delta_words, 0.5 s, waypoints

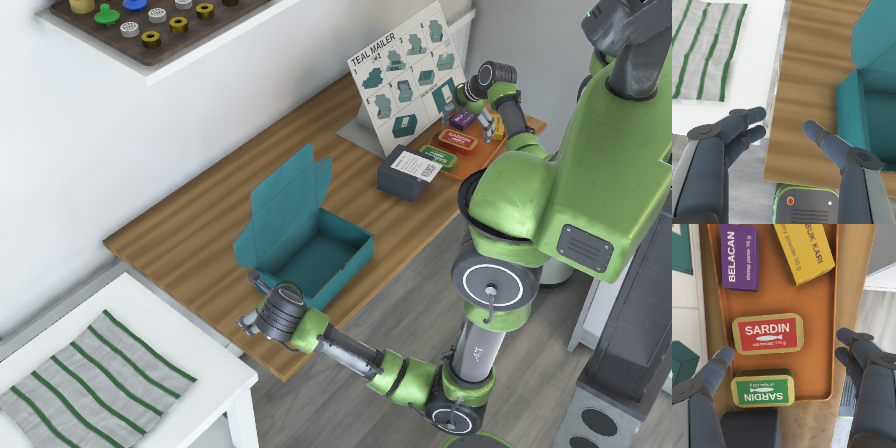R 360 1260 1616, 11 98 18, 86 0 -51, 112, tips 0 -65 145, 12 64 146, -12 65 146. L -163 1222 947, -49 80 36, 60 0 80, 40, tips 0 29 146, 12 -28 147, -12 -27 147. Base. Camera 2221, 0 71 70, 100 0 0

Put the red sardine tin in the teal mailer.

R right 3 up 5 near 6 tipaway 0t500500500i500500500m500500500 L right 4 up 3 near 6 tipaway 0 close 1t500500500i500500500m500500500 B523488510
